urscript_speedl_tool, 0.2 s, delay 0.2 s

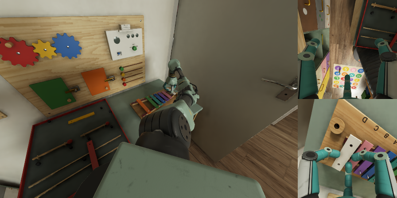R 183 528 694, 0 100 0, -82 0 -58, 26, tips 0 -28 134, 15 11 130, -12 11 130. L -566 300 -52, 0 100 0, 27 0 96, 142, tips 0 82 147, 71 -41 147, -71 -41 147. Base. Head -75 41. Camera 591, 0 66 75, 100 0 0

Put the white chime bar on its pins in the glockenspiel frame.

speedl(in_tool([-0.003, 0.007, 0.008, 0.25, 0.02, 0.00]), a=5) # right
rq_move(235) # right
set_thumb([0.000, 0.000, 0.000]) # right
set_index([0.000, 0.000, 0.000]) # right
set_middle([0.000, 0.000, 0.000]) # right
speedl(in_tool([0.000, 0.000, 0.000, 0.00, 0.00, 0.00]), a=5) # left
rq_move(0) # left
set_thumb([0.000, 0.000, 0.000]) # left
set_index([0.000, 0.000, 0.000]) # left
set_middle([0.000, 0.000, 0.000]) # left
set_base([0.000, 0.000, 0.00])
set_head([0.00, 0.00])
